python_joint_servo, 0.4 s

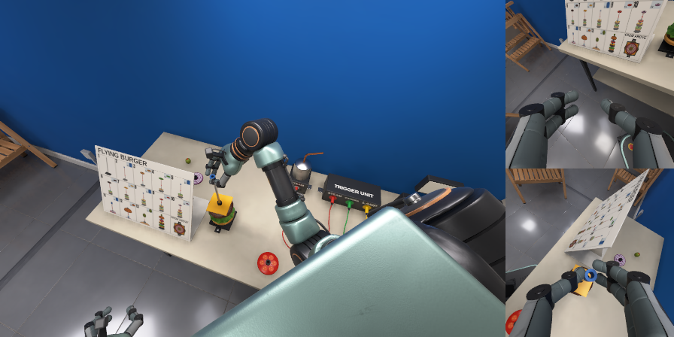R joints 11 0 116 31 -103 27, 511 -120 1169, 34 50 -80, 93 -29 22, 10, tips 0 -14 145, 12 12 145, -12 14 147. L joints -51 2 135 0 -37 69, 321 240 1046, 73 0 -69, -26 -93 -27, 32, tips 0 25 146, 12 -24 147, -12 -24 147. Torso joints 945. Base. Head -30 52. Camera 117 -37 1700, 53 -31 -79, -50 -87 0
right.servo_j([0.200, -0.002, 2.031, 0.533, -1.794, 0.468])
right.gripper.move(0.010)
right.move_thumb(0.000, -0.014, 0.145)
right.move_index(0.012, 0.012, 0.145)
right.move_middle(-0.012, 0.014, 0.147)
left.servo_j([-0.894, 0.028, 2.359, 0.002, -0.648, 1.212])
left.gripper.move(0.032)
left.move_thumb(0.000, 0.025, 0.146)
left.move_index(0.012, -0.024, 0.147)
left.move_middle(-0.012, -0.024, 0.147)
torso.move(0.945)
base.move(0.000, 0.000, 0.000)
head.move(-0.523, 0.907)

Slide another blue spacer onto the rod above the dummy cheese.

right.servo_j([0.180, 0.007, 2.016, 0.538, -1.762, 0.454])
right.gripper.move(0.000)
right.move_thumb(0.000, -0.011, 0.144)
right.move_index(0.012, 0.012, 0.146)
right.move_middle(-0.012, 0.007, 0.145)
left.servo_j([-0.894, 0.029, 2.359, 0.001, -0.648, 1.214])
left.move_index(0.012, -0.025, 0.147)
left.move_middle(-0.012, -0.025, 0.147)
